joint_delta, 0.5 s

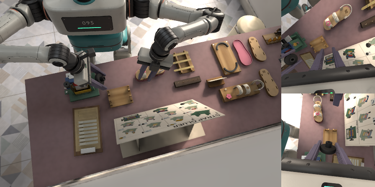R joints 112 27 -90 110 -66 67 -11, 368 43 168, 1 43 -90, 100 7 4, 54. L joints 107 66 -77 120 -66 97 49, 367 230 188, 9 -23 -97, 19 96 -21, 32. Torso joints 230. Base. Camera 727 152 999, -33 6 -94, 8 100 4

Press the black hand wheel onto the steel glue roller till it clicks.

R561653479566541703378490 L531374450457478594616500 B500500500
